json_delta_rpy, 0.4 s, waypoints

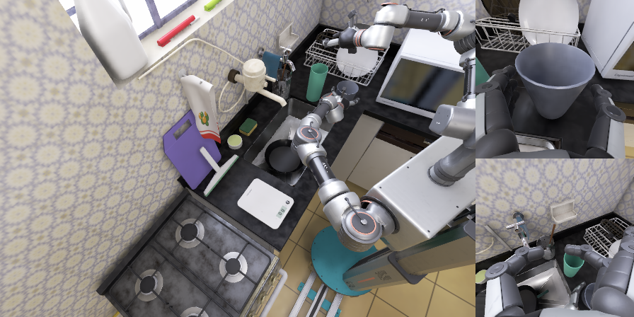R 709 -206 441, 91 -1 -42, 0 -100 1, 30, tips 0 -25 129, 23 102 129, 0 23 131, -23 102 129. L 627 -343 90, 43 -85 -31, -89 -45 0, 121, tips 0 70 145, 23 -69 147, 0 -69 147, -23 -69 147. Base. Camera 62 607 1070, 49 -22 -84, -53 -84 -9

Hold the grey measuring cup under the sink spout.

{"right": {"position": {"x": 0.3, "y": -0.2, "z": 0.4}, "thumb": {"thumb_x": 0.0, "thumb_y": -0.4, "thumb_z": 0.2}, "index": {"index_x": 0.0, "index_y": 0.1, "index_z": 0.2}, "middle": {"middle_x": 0.0, "middle_y": 0.1, "middle_z": -0.1}, "ring": {"ring_x": 0.0, "ring_y": -0.4, "ring_z": 0.9}}, "left": {"position": {"x": 10.7, "y": -21.7, "z": -0.1}, "rotation": {"roll": -0.4, "pitch": 0.2, "yaw": 0.2}, "thumb": {"thumb_x": 0.0, "thumb_y": 0.7, "thumb_z": 0.2}, "index": {"index_x": 0.0, "index_y": -0.2, "index_z": 0.1}, "middle": {"middle_x": 0.0, "middle_y": -0.2, "middle_z": 0.1}, "ring": {"ring_x": 0.0, "ring_y": -0.2, "ring_z": 0.1}}, "base": {"forward": -0.1, "left": 0.3, "turn_left": 0.0}}
